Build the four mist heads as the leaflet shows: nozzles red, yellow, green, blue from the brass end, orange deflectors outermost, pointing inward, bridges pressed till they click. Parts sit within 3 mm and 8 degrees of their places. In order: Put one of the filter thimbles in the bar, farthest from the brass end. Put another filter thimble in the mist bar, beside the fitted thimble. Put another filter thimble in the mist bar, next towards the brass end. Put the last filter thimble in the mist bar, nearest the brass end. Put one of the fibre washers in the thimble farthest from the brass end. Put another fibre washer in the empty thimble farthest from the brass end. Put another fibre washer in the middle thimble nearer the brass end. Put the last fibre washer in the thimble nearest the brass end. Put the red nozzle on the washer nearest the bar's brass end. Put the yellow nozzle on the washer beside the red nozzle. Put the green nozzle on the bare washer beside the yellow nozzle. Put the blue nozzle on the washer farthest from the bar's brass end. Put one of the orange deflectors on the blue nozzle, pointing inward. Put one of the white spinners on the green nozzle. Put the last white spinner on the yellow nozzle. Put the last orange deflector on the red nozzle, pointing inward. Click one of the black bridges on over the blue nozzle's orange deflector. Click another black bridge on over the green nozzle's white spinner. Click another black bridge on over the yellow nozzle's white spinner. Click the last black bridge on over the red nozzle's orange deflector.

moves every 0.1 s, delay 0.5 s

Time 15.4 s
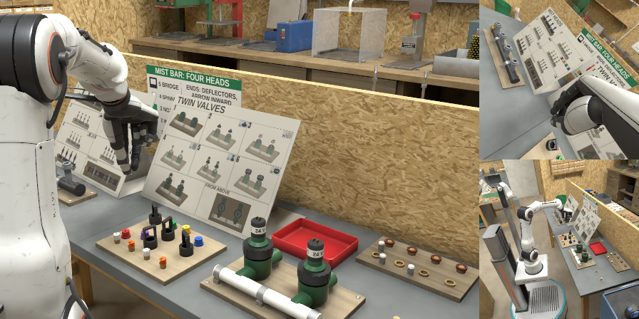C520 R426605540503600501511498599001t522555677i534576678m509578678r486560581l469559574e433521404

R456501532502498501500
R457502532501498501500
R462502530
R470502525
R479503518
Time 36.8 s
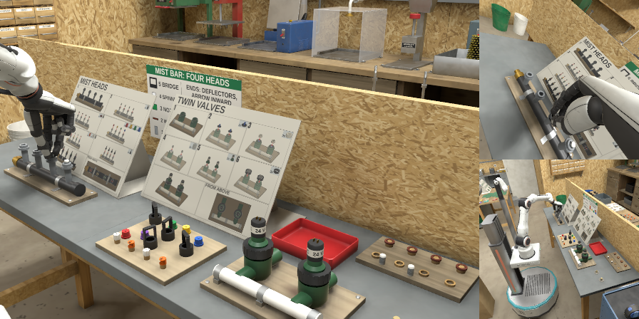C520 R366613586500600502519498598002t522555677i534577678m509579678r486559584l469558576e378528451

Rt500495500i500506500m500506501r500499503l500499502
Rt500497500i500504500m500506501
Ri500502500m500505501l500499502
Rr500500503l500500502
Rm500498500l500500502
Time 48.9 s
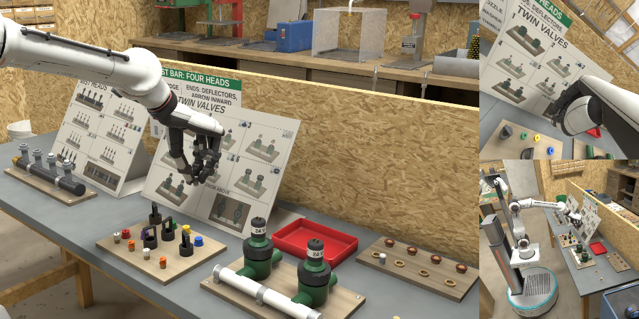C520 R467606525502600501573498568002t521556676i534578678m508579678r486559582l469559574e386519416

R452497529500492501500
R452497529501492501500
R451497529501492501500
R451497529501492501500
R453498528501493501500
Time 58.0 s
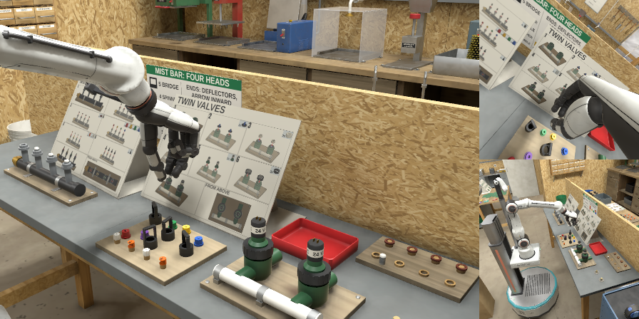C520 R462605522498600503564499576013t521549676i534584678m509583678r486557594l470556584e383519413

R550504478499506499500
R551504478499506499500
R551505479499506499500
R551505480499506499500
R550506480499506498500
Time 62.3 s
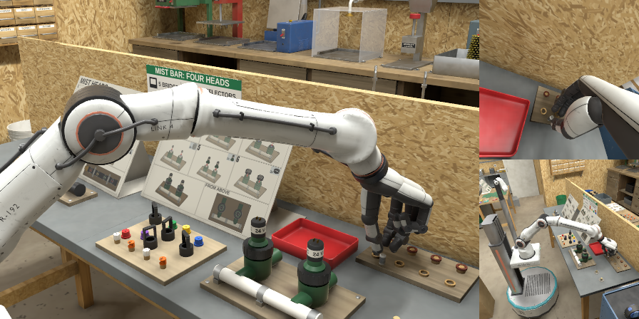C520 R572628480499600500587501549013t521549676i534584678m509583678r486557594l470556584e447549431

hold
hold
Rt500505500i500494500m499496500
hold
Ri500494499m500495500
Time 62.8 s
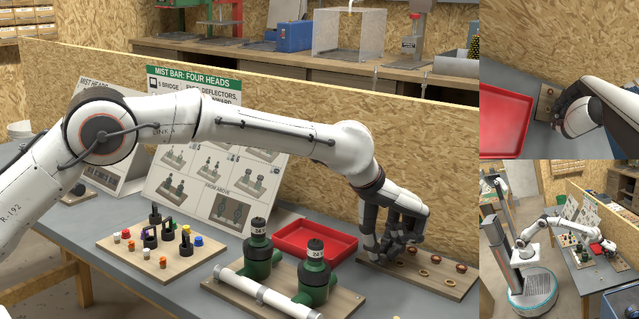C520 R572633481499600500587500549013t521549676i534584678m509583678r486557594l470556584e448549431

Rt500504500i500493499m500496500
Rt500499500m500499500
Rt501504499i499499500r500500499l500500499
Rt501507497i499500499m500498498r500500496l501500496
Rt501506498i499502500m500499499
Rt501505499i499498499m500497499r500500496l501501496
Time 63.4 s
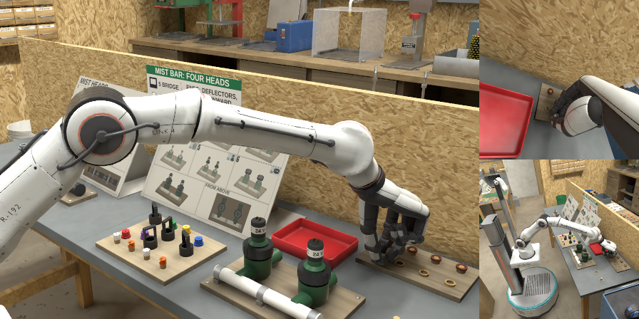C520 R572632481499600500587500549004t521553677i534578678m509579678r486557594l470556584e448549431

Rr500500496l500501497
Rr500501496l500501497
Rt500504499
hold
R499496500r499502499
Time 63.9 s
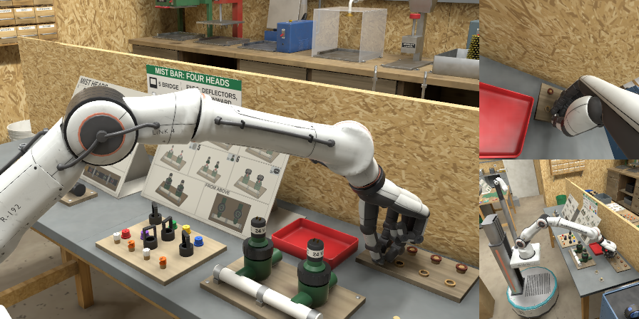C520 R572632481499600500587500549002t521555676i534578678m509579678r486557590l470556581e448549431

R499492500
R494483501
R485474503
R473469506
R461472510500499500500t500505499r500500499l501501499
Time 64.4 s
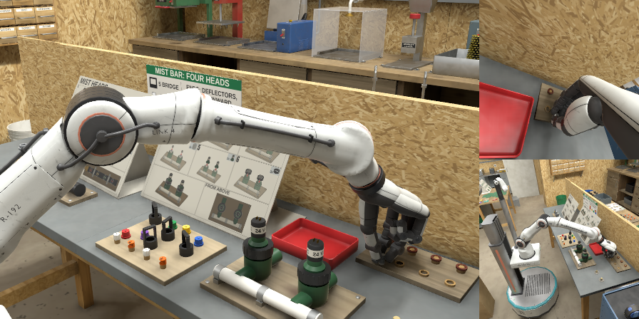C520 R571632481499600500587500549002t521555677i534577678m509579678r486558586l470557577e448549431

R452477514500497501500r500500498
R450481515500496501500t500506498i500497499m500497498l500501498
R449484516500496501500r500501497
R447486517500495501500l500500498
R447488518500494501500
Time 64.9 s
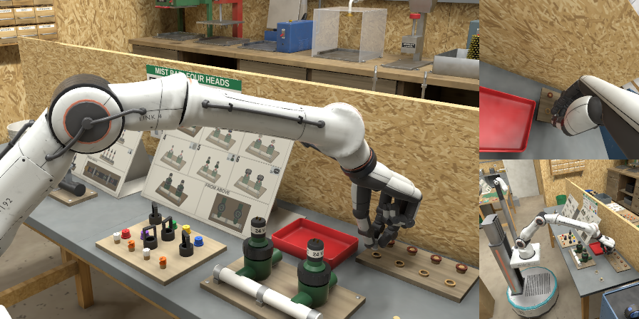C520 R563621483500600501587500549002t521555677i534577678m509579678r485559585l469557577e437539430

R449489518500493501500
R448490519500493502500
R449491519500493502500
R449492520500493501500
R448492521500493501500
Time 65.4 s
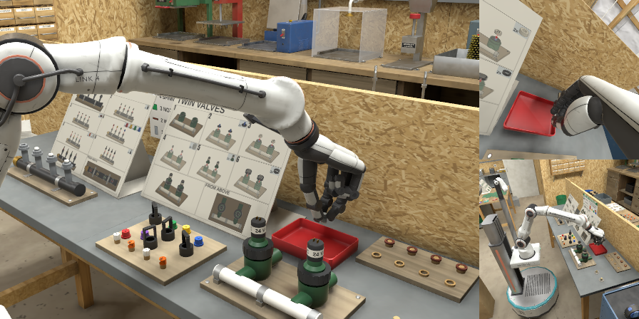C520 R536612492501600501583499555002t521555676i534577678m509579677r486560582l469558575e416526427

R448492522500493501500
R449493522501493502500
R448494522501493502500
R449494522500493501500
R450495523500493501500
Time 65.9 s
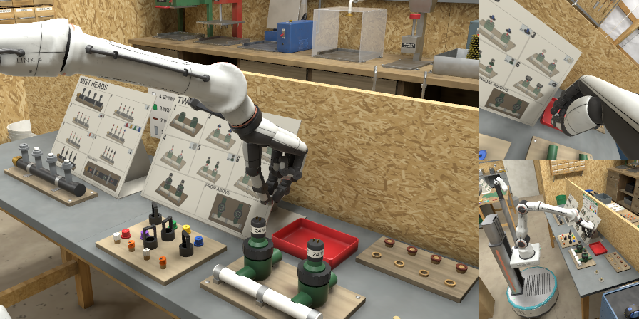C520 R509608503501600501576498565002t521555676i534577678m509579677r486560582l469558574e399521423

R450495523501494502500
R450495524501494502500
R450495525501493501500
R450497525500492501500
R450497525501493501500
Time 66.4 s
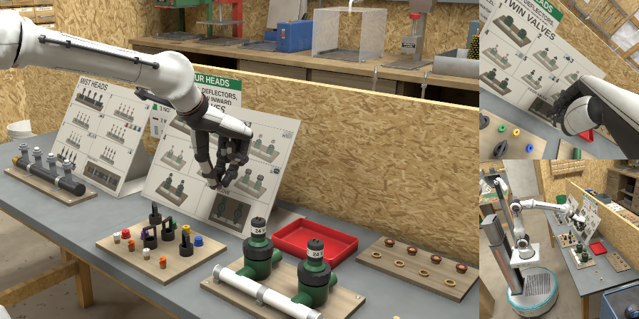C520 R481604515501600501567498574002t521555676i534577678m509579677r486560582l469558574e387519417

R452497526501494501500
R451496527501493501500
R451497527501493501500
R452498526501493501500
R452498526501493501500
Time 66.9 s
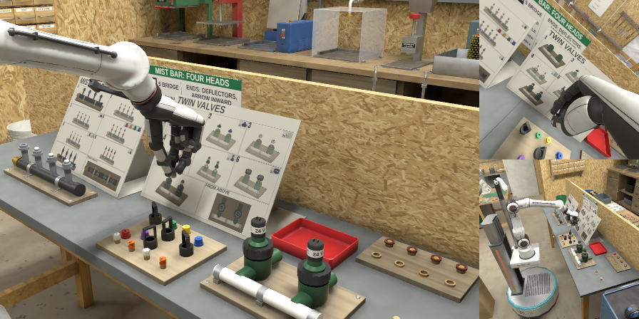C520 R457603528501600502558498581002t521555676i534577678m509579677r486560582l469558574e383519413

R452498527501493502500
R454498528501493501500
R452499529501493501500
R453498528501494501500
R454498528501494501500
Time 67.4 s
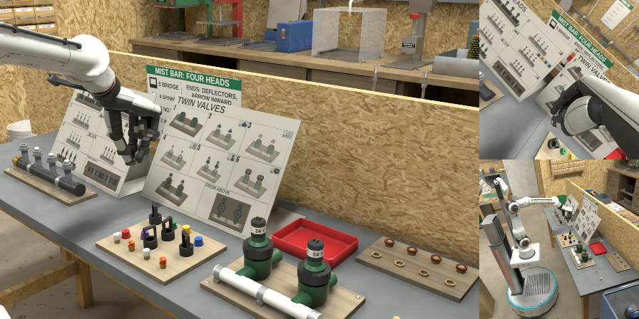C520 R428601544501600503547497588002t521555676i534577678m509579677r486560582l469558574e384519415

R455499529501493501500
R455500530501493501500
R455500530502493501500
R455500530502493501500
R456500531502493501500
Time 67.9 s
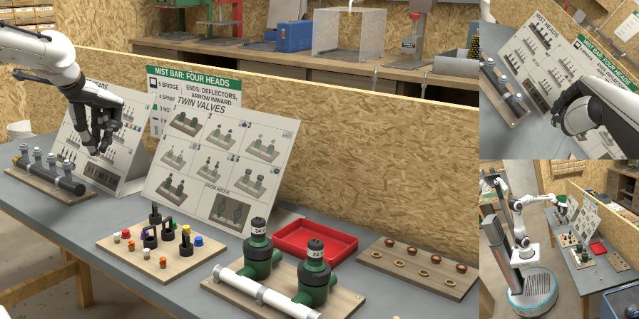C520 R402601560501600503536497593002t521555676i534577678m509579677r486560582l469558574e384520426

R457501532501494501500
R457502532501494501500
R456502533502494501500
R458503533502495501500
R459503533502496501500
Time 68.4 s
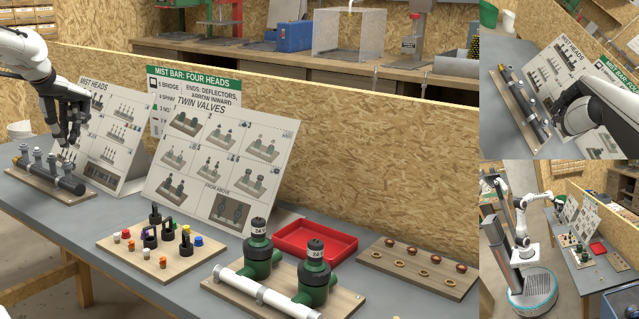C520 R377601578501600503523497597002t521555676i534577678m509579677r486560582l469558574e381524442

R460505533502497501500
R461506533
R468508528501499501500
R477508521
R487507514
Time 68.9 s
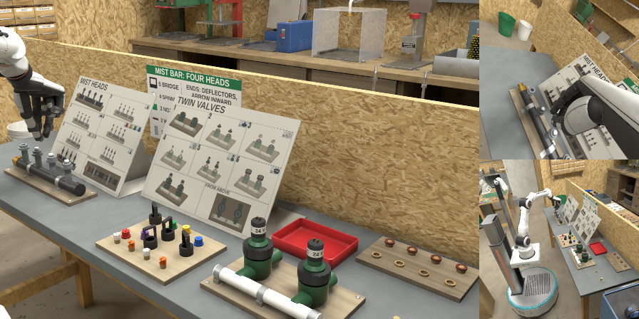C520 R354603596500600503513497599002t521555676i534577678m509579677r486560582l469558574e374534461

R494505507
R498503502
hold
R500499499501500500500
hold
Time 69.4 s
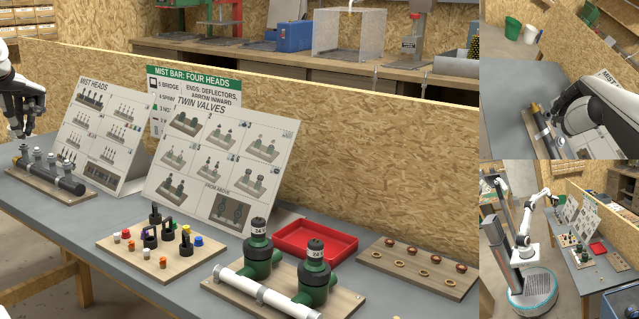C520 R336607611500600503511497599002t521555676i534577678m509579677r486560582l469558574e366548476

hold
hold
R501499499
R502499498
hold
